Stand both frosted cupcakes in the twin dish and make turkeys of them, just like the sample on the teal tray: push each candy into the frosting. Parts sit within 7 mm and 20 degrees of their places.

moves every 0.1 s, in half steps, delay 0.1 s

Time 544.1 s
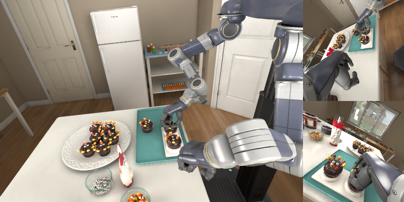C531 R506630396475592469405470487001t518534607i518557608m507544569r490541561l479540555e530578491 L521610324500600500562500422009t518470606i518435608m507457574r490460566l478461559e585606330

hold
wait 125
R500486491e490492489
R499472485502500499500e484486483
R494462510505498493500e487470509
R488460547509496486500e492452545
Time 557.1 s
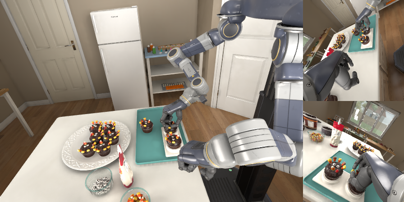C531 R506626394477592470405471486001t518534607i518557608m507544569r490541561l479540555e527574491 L521610324500600500562500422009t518470606i518435608m507457574r490460566l478461559e585606330

R485474587513496482500e503438580
R484494612517496480500e519436596
R484518621517496480500e531438594
R484538617517496480500e536446583
R487556604515496481500e533460559
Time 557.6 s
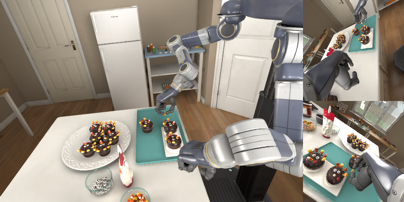C531 R501625420494598482402490480001t518534607i518557608m507544569r490541561l479540555e533559514 L521609325500600500562500422009t518470606i518435608m507457574r490460566l478461559e585606330

R489568587512498485500e528480540
R491570561510498488500e516500518
R496562536505500493500e508516503
R499544516
R502526504502500499500
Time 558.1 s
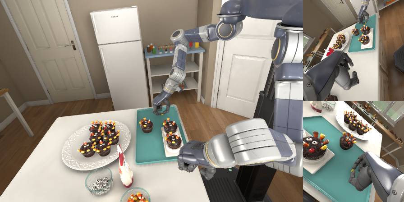C531 R499642438505599491402503478001t518534607i518557608m507544569r490541561l479540555e538559519 L521610324500600500562500422009t518470606i518435608m507457574r490460566l478461559e585606330

R502512499
hold
hold
hold
hold
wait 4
